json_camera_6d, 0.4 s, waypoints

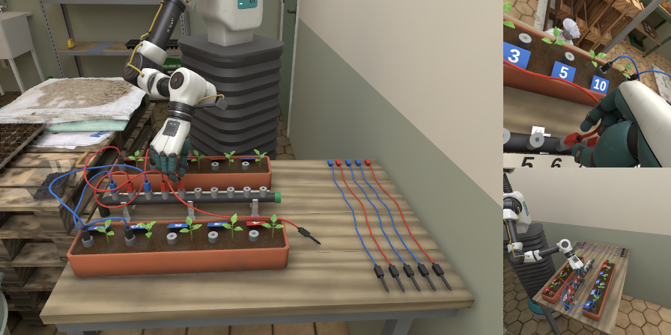R -182 20 837, -2 85 53, -34 49 -80, 7, tips 15 31 124, 16 62 126, 6 44 74, -10 40 66, -21 39 60. Base. Camera 586, 1 -85 -53
{"arm": {"position": [-0.182, 0.020, 0.837], "rotation": [0.941, 0.193, -0.279, -0.339, 0.492, -0.802], "gripper": 0.007, "thumb": [0.015, 0.031, 0.124], "index": [0.016, 0.062, 0.126], "middle": [0.006, 0.044, 0.074], "ring": [-0.010, 0.040, 0.066], "little": [-0.021, 0.039, 0.060]}, "base": [0.000, 0.000, 0.000]}

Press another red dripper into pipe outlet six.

{"arm": {"position": [-0.183, 0.019, 0.836], "rotation": [0.941, 0.193, -0.279, -0.339, 0.493, -0.801], "gripper": 0.000, "thumb": [0.015, 0.038, 0.124], "index": [0.016, 0.056, 0.126], "middle": [0.006, 0.044, 0.074], "ring": [-0.010, 0.040, 0.066], "little": [-0.021, 0.039, 0.060]}, "base": [0.000, 0.000, 0.000]}
